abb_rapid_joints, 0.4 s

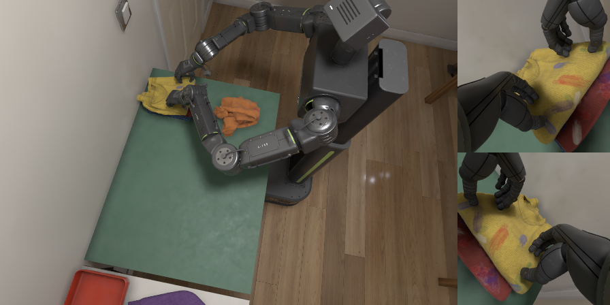R joints 58 30 -71 91 37 -62 44, 592 -68 85, 2 1 -100, 95 31 2, 30, tips 13 19 104, 18 61 105, 4 61 106, -11 61 102, -24 63 92. L joints 64 29 -80 90 39 -60 50, 592 55 85, 2 -1 -100, -95 31 -2, 30, tips 13 -18 105, 18 -61 106, 3 -60 105, -10 -61 102, -23 -63 92. Torso joints 725. Base. Camera 328 646 1155, 1 -36 -93, -98 -19 7
T_ROB_R: MoveAbsJ [58.1,29.8,-71.2,90.9,37.1,-62.3,44.2], vmax, fine, tool0;
T_ROB_R: g_MoveTo 29.7;
T_ROB_R: Set_thumb [12.8,18.5,104.4];
T_ROB_R: Set_index [17.8,60.6,105.1];
T_ROB_R: Set_middle [3.6,61.0,105.7];
T_ROB_R: Set_ring [-10.6,61.1,102.1];
T_ROB_R: Set_little [-23.5,63.0,91.9];
T_ROB_L: MoveAbsJ [64.5,29.1,-80.2,90.0,39.3,-59.7,50.1], vmax, fine, tool0;
T_ROB_L: g_MoveTo 29.9;
T_ROB_L: Set_thumb [12.9,-18.0,104.7];
T_ROB_L: Set_index [17.5,-60.6,105.8];
T_ROB_L: Set_middle [3.3,-60.5,105.2];
T_ROB_L: Set_ring [-10.3,-61.3,102.0];
T_ROB_L: Set_little [-23.2,-63.0,92.1];
Set_torso [724.9];
Set_base [0.0,0.0,0.0];

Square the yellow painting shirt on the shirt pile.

T_ROB_R: MoveAbsJ [57.2,28.6,-73.3,87.7,36.5,-59.7,44.6], vmax, fine, tool0;
T_ROB_R: g_MoveTo 29.6;
T_ROB_R: Set_thumb [12.9,18.2,104.4];
T_ROB_R: Set_index [17.7,60.3,105.9];
T_ROB_R: Set_ring [-10.7,61.4,102.1];
T_ROB_R: Set_little [-23.4,62.8,91.9];
T_ROB_L: MoveAbsJ [62.7,27.5,-81.1,86.5,38.7,-57.3,49.7], vmax, fine, tool0;
T_ROB_L: Set_thumb [13.0,-17.7,104.8];
T_ROB_L: Set_index [17.5,-60.7,105.8];
T_ROB_L: Set_middle [3.3,-60.2,105.2];
T_ROB_L: Set_ring [-10.4,-61.2,102.0];
T_ROB_L: Set_little [-23.2,-63.4,92.2];
Set_base [0.1,0.0,0.0];
